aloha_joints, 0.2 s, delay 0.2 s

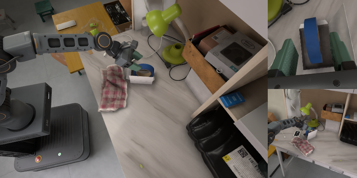R joints -11 33 78 133 -31 62, 717 60 129, 74 -23 -63, -30 -95 0, 53. Torso joints 274. Camera 625 -356 692, 7 45 -89, 98 -21 -2
[-0.199, 0.576, 1.354, 2.320, -0.539, 1.080, 0.56, 0.274]

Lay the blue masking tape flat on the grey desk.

[-0.196, 0.630, 1.397, 2.246, -0.484, 1.180, 0.13, 0.274]
